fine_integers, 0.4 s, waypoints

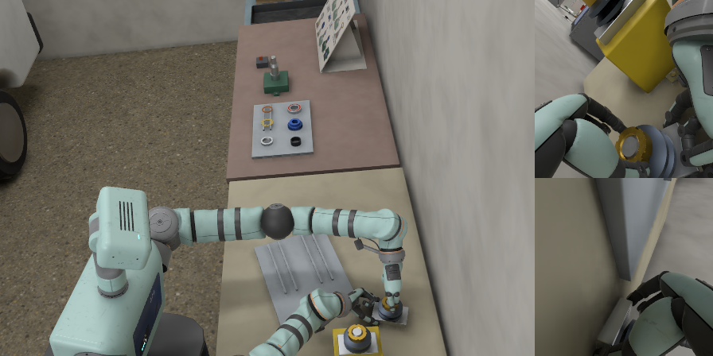R 650 198 10, 79 -7 -60, 9 100 0, 34, tips 13 8 105, 13 70 105, 6 38 53. L 683 195 62, 0 -1 -100, -24 97 -1, 23, tips 14 -15 104, 13 -64 106, 6 -37 53. Base. Camera 701 -788 1383, -21 72 -66, 98 18 -12
65019,19848,1013,1011,22165,-521,3351,1323,773,10456,1286,6992,10529,556,3778,5264,68260,19512,6197,3734,-31187,103,2279,1376,-1541,10436,1271,-6418,10560,553,-3741,5280,0,0,0

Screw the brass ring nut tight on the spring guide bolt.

65007,19814,1005,1012,22165,-505,1887,1586,3540,9953,1571,4260,9932,558,3780,5255,68183,19480,6310,6980,-30563,-20,2019,1398,-1580,10446,1279,-6365,10563,554,-3743,5271,-1,9,4
